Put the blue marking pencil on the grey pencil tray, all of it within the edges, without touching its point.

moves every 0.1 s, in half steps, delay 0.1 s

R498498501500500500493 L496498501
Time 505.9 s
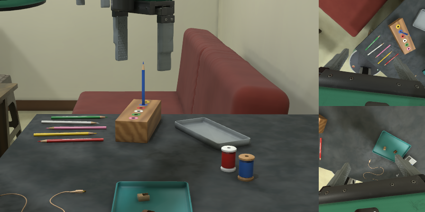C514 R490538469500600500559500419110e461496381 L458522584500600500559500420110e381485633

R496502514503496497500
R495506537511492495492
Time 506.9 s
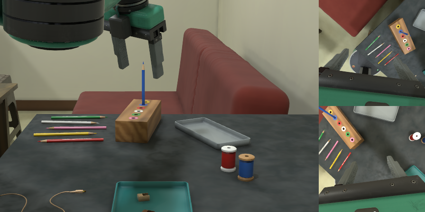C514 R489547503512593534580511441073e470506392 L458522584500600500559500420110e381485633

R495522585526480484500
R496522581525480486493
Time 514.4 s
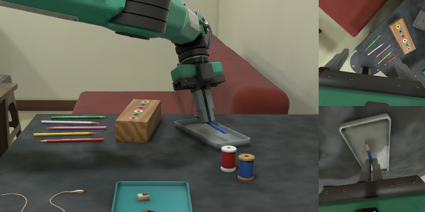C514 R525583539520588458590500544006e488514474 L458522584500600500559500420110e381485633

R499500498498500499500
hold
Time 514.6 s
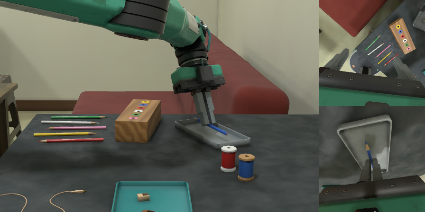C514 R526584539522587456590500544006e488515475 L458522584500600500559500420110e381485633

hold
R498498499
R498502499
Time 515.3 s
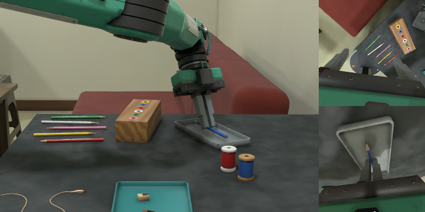C514 R526586539521587456590500544006e488515476 L458522584500600500559500420110e381485633

R498508499
R498506499
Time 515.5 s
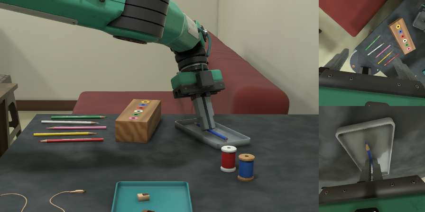C514 R526587539521587456590500544006e487516476 L458522584500600500559500420110e381485633

R498504501
hold
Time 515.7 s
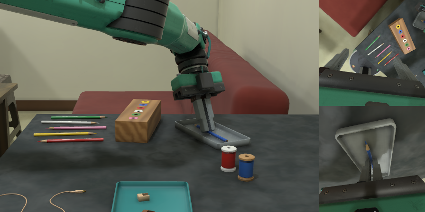C514 R526588539521587456590500544006e487517476 L458522584500600500559500420110e381485633

hold
R498498499
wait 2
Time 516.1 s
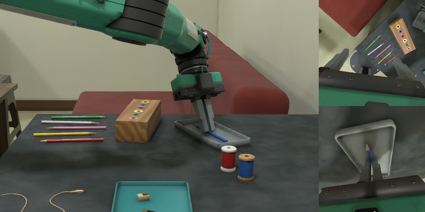C514 R526588539521587456590500544006e487517476 L458522584500600500559500420110e381485633

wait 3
R498496499
R498496499500500500516
hold
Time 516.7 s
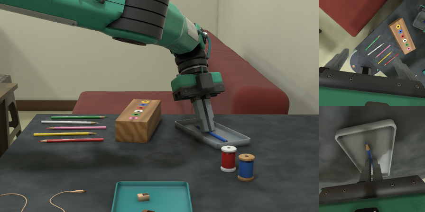C514 R526588539521587456590500544006e487517476 L458522584500600499559500420110e381485633

hold
hold
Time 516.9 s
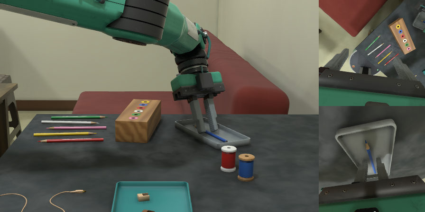C514 R526588539521587456590500544022e487517476 L458522584500600500559500420110e381485633

R498494501
R498480501
R498460501499500498512
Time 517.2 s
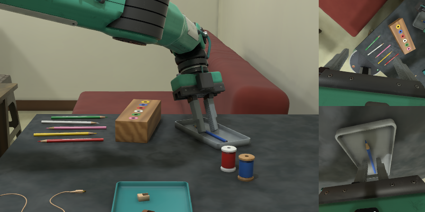C514 R526588539521587456590500544022e487517476 L458522584500600500559500420110e381485633

R495434504
R492416509500500500540
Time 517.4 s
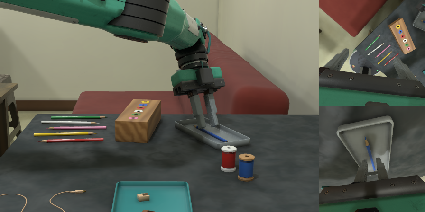C514 R526584539522587456590500544022e488515475 L458522584500600499559500420110e381485633

R491410517500500500540
R487418521500500500540e503462522
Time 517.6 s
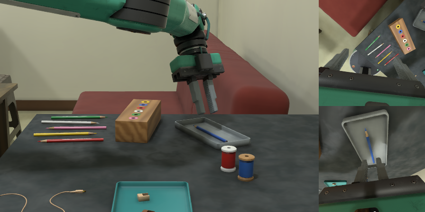C514 R525575540522587457590500544022e489511475 L458522584500600500559500420110e381485633

R489438518500500500540e501460525
R491458513500500500540e501464523
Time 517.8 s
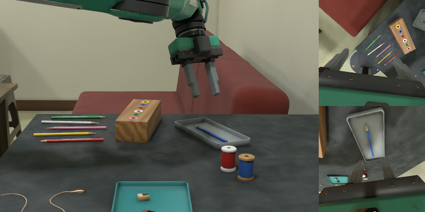C514 R524566542522587457590500545051e489507476 L458522584500600500559500420110e381485633

R494480506500500500540e500478513
hold
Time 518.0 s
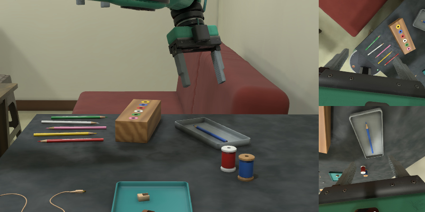C514 R523561544522587456590500545091e489502477 L458522584500600499559500420110e381484633

hold
hold
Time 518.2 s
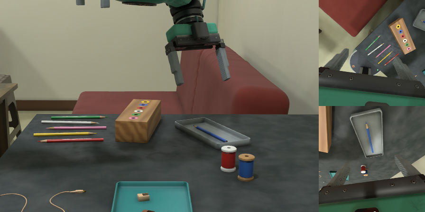C514 R523561544522587456589500545109e490501477 L458522584500600499559500420110e381485633

hold
hold
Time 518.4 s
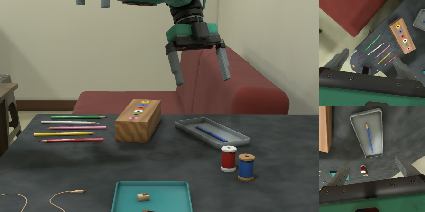C514 R523561544522587456590500545109e490501477 L458522584500600499559500420110e381485633

hold
hold
